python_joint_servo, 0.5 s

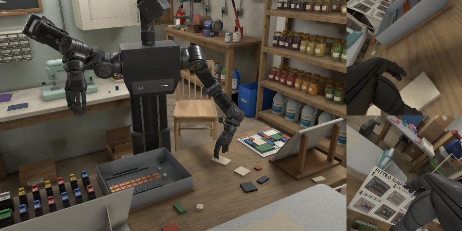R joints -13 128 23 116 100 -51 46, 490 -288 461, 0 0 -100, 100 0 0, 81, tips 13 -10 103, 18 89 104, 3 90 105, -11 90 102, -24 88 86. L joints -43 27 21 122 66 -64 -63, 243 300 45, 0 0 -100, -61 79 0, 68, tips 12 1 105, 20 -79 106, 5 -79 105, -8 -34 55, -18 -33 50. Torso joints 849. Base. Camera 1478 -191 837, -90 19 -41, 22 98 -3
right.servo_j([-0.230, 2.231, 0.398, 2.025, 1.738, -0.887, 0.808])
right.gripper.move(0.081)
right.move_thumb(0.013, -0.010, 0.103)
right.move_index(0.018, 0.089, 0.104)
right.move_middle(0.003, 0.090, 0.105)
right.move_ring(-0.011, 0.090, 0.102)
right.move_little(-0.024, 0.088, 0.086)
left.servo_j([-0.754, 0.479, 0.362, 2.127, 1.159, -1.124, -1.102])
left.gripper.move(0.068)
left.move_thumb(0.012, 0.001, 0.105)
left.move_index(0.020, -0.079, 0.106)
left.move_middle(0.005, -0.079, 0.105)
left.move_ring(-0.008, -0.034, 0.055)
left.move_little(-0.018, -0.033, 0.050)
torso.move(0.849)
base.move(0.000, 0.000, 0.000)

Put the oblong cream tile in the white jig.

left.servo_j([-0.744, 0.478, 0.344, 2.117, 1.158, -1.117, -1.117])
left.move_thumb(0.013, 0.001, 0.105)
